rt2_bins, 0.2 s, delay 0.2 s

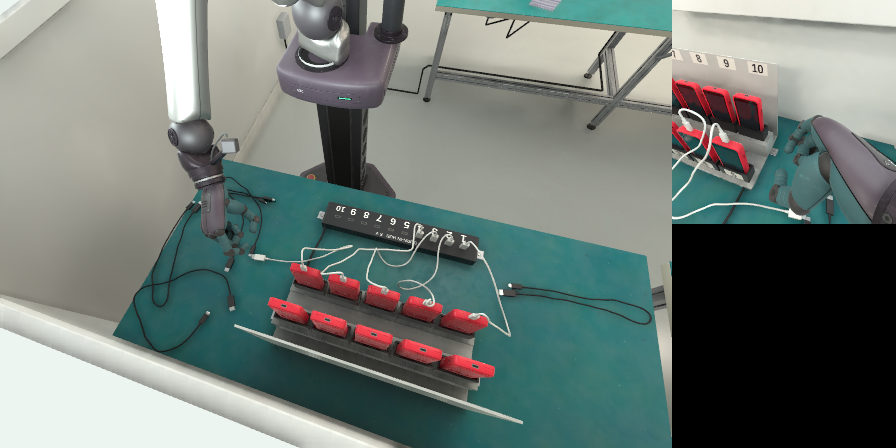R 562 -1 170, 4 56 -83, 100 1 5, 12, tips 17 28 106, 17 67 107, 7 43 74, -10 40 66, -21 39 59. Base. Camera 755 275 754, -42 -18 -89, -29 96 -6

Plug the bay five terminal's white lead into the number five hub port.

0 126 122 118 100 125 130 222 128 128 128 128 128 128 128 128 128 128 128 128 128 128 128 128 128 128
